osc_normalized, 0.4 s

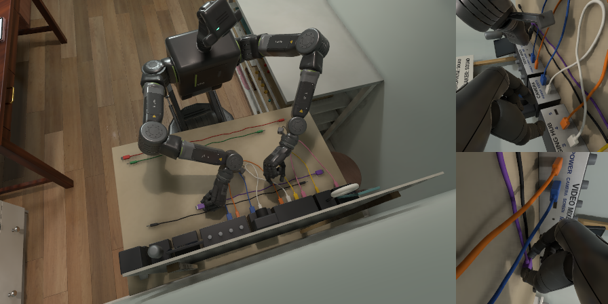R 634 -239 12, -11 -77 -63, 99 -14 0, 5, tips 15 33 124, 15 63 125, 6 44 71, -10 40 63, -21 40 57. L 680 49 99, 77 -11 -63, 14 99 0, 16, tips 15 -25 125, 15 -69 125, 6 -43 74, -10 -40 66, -21 -39 59. Base. Camera 858 -300 997, -37 23 -90, 42 90 6

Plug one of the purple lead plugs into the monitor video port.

[0.005, -0.004, 0.040, 0.000, 0.000, 0.000, 1.00, -0.005, -0.015, 0.006, 0.000, 0.012, 0.007, 0.001, 0.001, -0.022, 0.000, 0.000, -0.015, -0.002, -0.003, -0.020, 0.000, 0.000, 0.000, 0.000, 0.000, 0.000, 0.66, 0.000, 0.000, 0.000, 0.000, 0.000, 0.000, 0.000, 0.000, 0.000, 0.000, 0.000, 0.000, 0.000, 0.000, 0.000, 0.000, 0.000, 0.000]
